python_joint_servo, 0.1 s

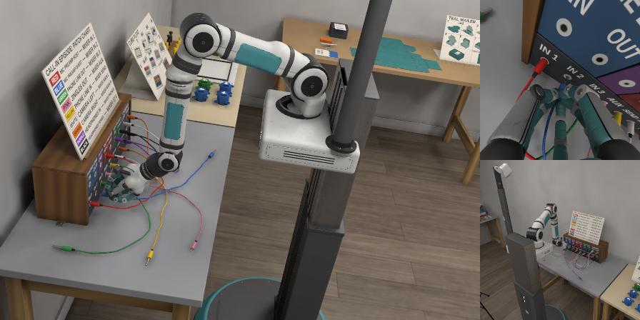R joints -19 64 113 19 -45 107, 617 128 70, 73 1 -68, -20 -95 -22, 7, tips 0 -11 145, 11 -4 145, 6 9 145, -7 12 146, -13 -6 146. Torso joints 908. Camera 221 1493 1169, 0 -84 -55, -99 -8 13
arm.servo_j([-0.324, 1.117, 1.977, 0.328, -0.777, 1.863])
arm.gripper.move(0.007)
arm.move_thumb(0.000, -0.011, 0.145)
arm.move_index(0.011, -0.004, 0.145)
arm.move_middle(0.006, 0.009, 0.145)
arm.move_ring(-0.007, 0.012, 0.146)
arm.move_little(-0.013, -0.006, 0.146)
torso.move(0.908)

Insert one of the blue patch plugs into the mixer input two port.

arm.servo_j([-0.323, 1.121, 1.978, 0.325, -0.782, 1.866])
arm.gripper.move(0.000)
arm.move_thumb(0.000, -0.008, 0.144)
arm.move_index(0.006, -0.002, 0.142)
arm.move_middle(0.003, 0.004, 0.142)
arm.move_ring(-0.004, 0.005, 0.143)
arm.move_little(-0.007, -0.003, 0.142)
